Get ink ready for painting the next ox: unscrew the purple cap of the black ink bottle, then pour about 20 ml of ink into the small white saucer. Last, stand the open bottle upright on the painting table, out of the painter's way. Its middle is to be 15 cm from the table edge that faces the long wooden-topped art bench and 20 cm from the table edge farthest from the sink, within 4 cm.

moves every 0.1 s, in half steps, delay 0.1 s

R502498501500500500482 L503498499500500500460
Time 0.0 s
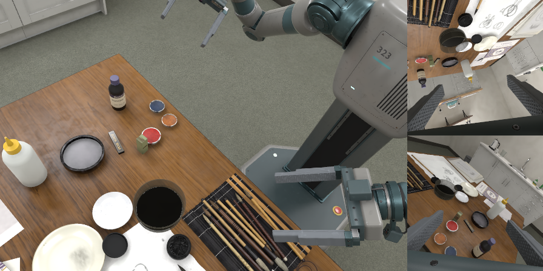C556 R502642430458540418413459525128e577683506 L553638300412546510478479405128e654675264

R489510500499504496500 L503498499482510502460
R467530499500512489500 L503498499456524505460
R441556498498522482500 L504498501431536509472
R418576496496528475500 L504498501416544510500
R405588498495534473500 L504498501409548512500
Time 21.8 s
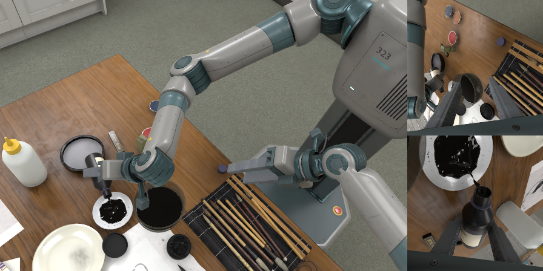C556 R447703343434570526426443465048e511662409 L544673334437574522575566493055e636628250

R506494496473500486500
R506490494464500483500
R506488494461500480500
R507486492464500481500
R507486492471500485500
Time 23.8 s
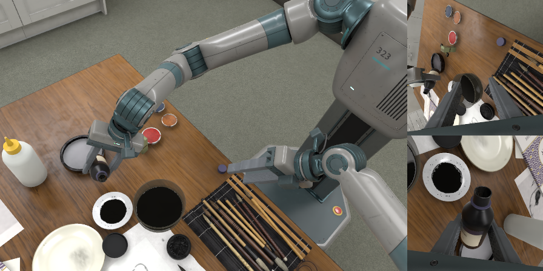C556 R449697341458588478410456498048e511666429 L544673334437574522575566493055e636628250

R470488608460528494500e528522623
R468488620462528495500e543536611
R466488626463528495500e557552595
R464490631463528495500e564556582
R462492637465528496500
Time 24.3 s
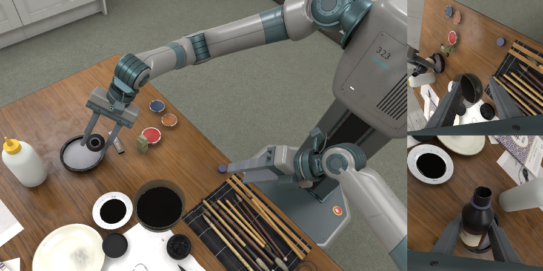C556 R443695361457582462410464525048e517672451 L544673334437574522575566493055e636628250

R461494639467528497500
R461496639467528497500
R462498637467530497500
R462500637465530496500
R463504633463532495500
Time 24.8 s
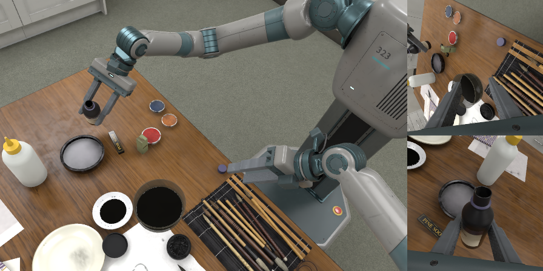C556 R436695387452574452415476548048e529679468 L544673334437574522575566493055e636628250

R465508628463532495500e557526548
R465512621463532495500e555528537
R468518614465530496500e550528526
R475530589471524498500e543528511
R485542560481516500500
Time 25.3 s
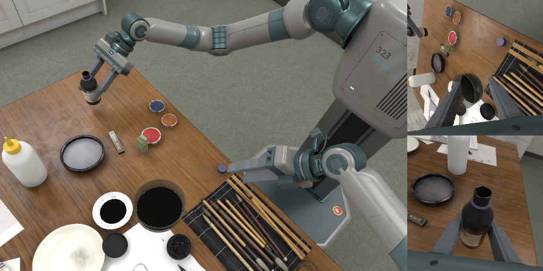C556 R428697411445563446427493568048e539683478 L544673334437574522575566493055e636628250

R492548533
R499546515
R500532506498502499500
R501518503498502499540
R502506501500500500540
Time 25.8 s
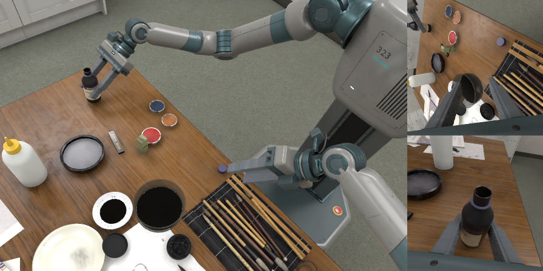C556 R426705418441559445432500573048e545688478 L544673334437574522575566493055e636628250

R503500499500500500540
R503498499500500500528
hold
hold
hold
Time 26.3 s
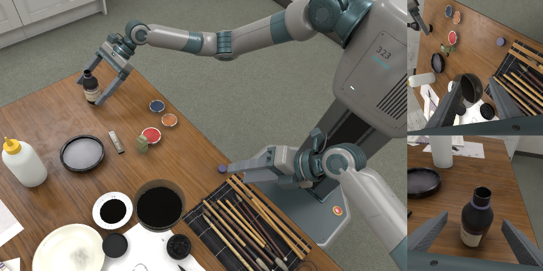C556 R426706418441559445432500573110e545688477 L544673334437574522575566493055e636628250

hold
hold
R520476516
R537456532
R555428549
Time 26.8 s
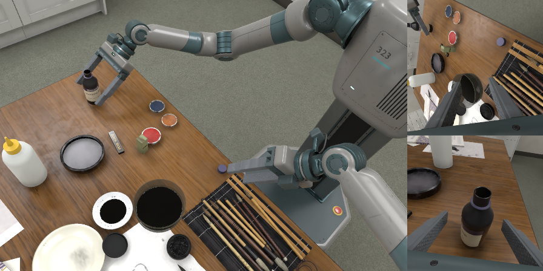C556 R426706419441559445432500573110e545688477 L544673334437574522575566493055e636628250

R563408556
R558392551
R547384540
R533394527
R522414516e483464530
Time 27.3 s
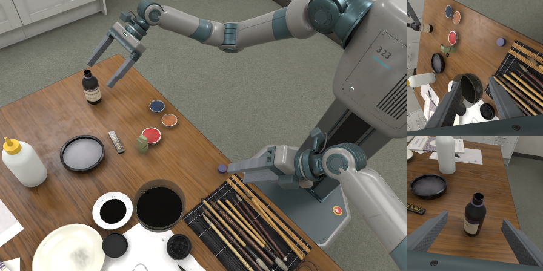C556 R436690428441559445432500573110e550685487 L544673334437574522575566493055e636628250

R512444508
R507468505
hold
R504492499
hold
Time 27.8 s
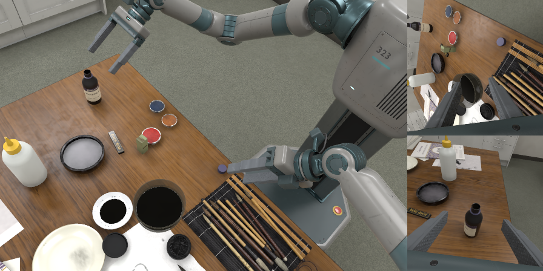C556 R438679430441559445432500573110e548681491 L544673334437574522575566493055e636628250

hold
hold
hold
hold
hold
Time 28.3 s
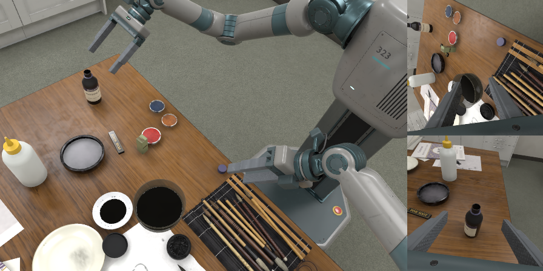C556 R438679430441559445432500573110e548680491 L544673334437574522575566493055e636628250

hold
hold
hold
hold
hold
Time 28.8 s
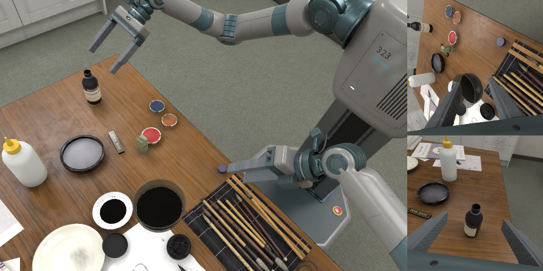C556 R438679430441559445432500573110e548680491 L544673334437574522575566493055e636628250

hold
hold
hold
hold
hold
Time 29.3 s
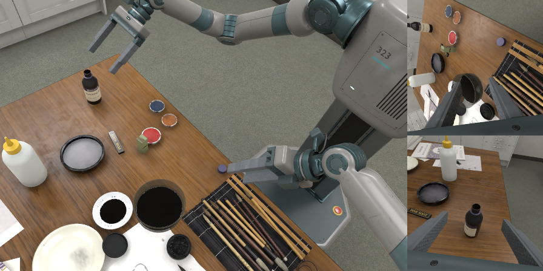C556 R438679430441559445432500573110e548680491 L544673334437574522575566493055e636628250

done
